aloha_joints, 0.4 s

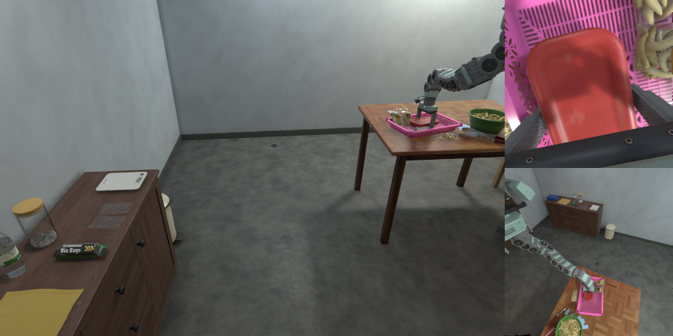R joints 38 17 24 6 27 -29 -113, 257 -568 819, 0 0 -100, 54 -84 0, 110. Torso joints 387. Base. Camera 712 1595 1659, 28 -82 -50, -95 -30 -5
[0.671, 0.296, 0.411, 0.107, 0.478, -0.501, -1.968, 1.00, 0.387, 0.000, 0.000, 0.000]

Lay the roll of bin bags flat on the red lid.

[0.585, 0.263, 0.495, 0.166, 0.635, -0.568, -1.848, 1.00, 0.388, 0.000, 0.000, 0.000]
